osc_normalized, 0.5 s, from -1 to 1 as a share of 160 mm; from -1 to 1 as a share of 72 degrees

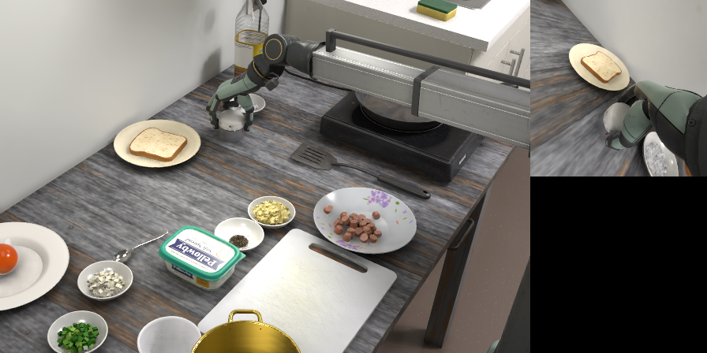R 0 -936 35, 0 0 -100, 39 -92 0, 56, tips 15 10 125, 24 82 126, 6 82 125, -10 41 58. Camera 1225 -100 970, -69 -41 -59, -54 84 5

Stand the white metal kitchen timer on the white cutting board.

[0.004, 0.001, 0.303, 0.000, 0.000, 0.000, 0.13, 0.000, 0.000, 0.000, 0.000, 0.000, 0.000, 0.000, 0.000, 0.000, 0.000, 0.006, -0.010]
